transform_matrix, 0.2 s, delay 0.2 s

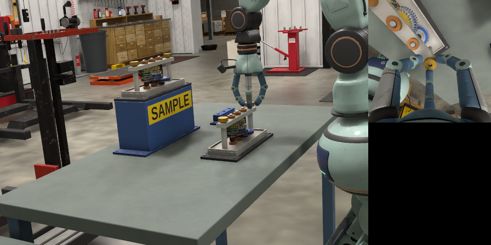R 251 -151 116, 0 0 -100, -4 -100 0, 32, tips 0 -25 147, 21 12 147, -21 12 147. Base. Camera 262 1411 438, 12 -96 -23, -99 -11 -8
matrix: 0.999 -0.039 0.003 0.251 -0.039 -0.999 0.005 -0.151 0.002 -0.005 -1.000 0.116; gripper: 0.032; thumb: 0.000 -0.025 0.147; index: 0.021 0.012 0.147; middle: -0.021 0.012 0.147
base: 0.000 0.000 0.000

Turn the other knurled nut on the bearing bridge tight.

matrix: 0.595 0.804 0.000 0.251 0.804 -0.595 0.005 -0.151 0.004 -0.003 -1.000 0.116; thumb: 0.000 -0.024 0.147
